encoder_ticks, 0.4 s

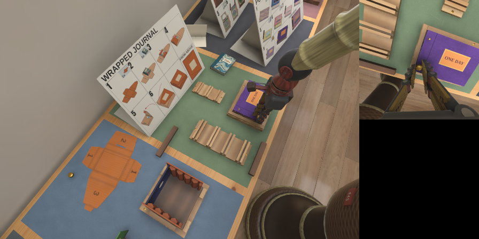R joints 12 31 35 94 1 20 138, 542 -108 60, 0 1 -100, 47 -88 -1, 16. Torso joints 335. Base. Camera 551 351 747, 29 -34 -89, -79 -61 -3
2188,2397,2446,3115,2061,2281,3624,16,335,0,0,2048

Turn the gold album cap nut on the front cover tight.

2186,2397,2447,3115,2052,2280,3961,26,335,0,0,2048
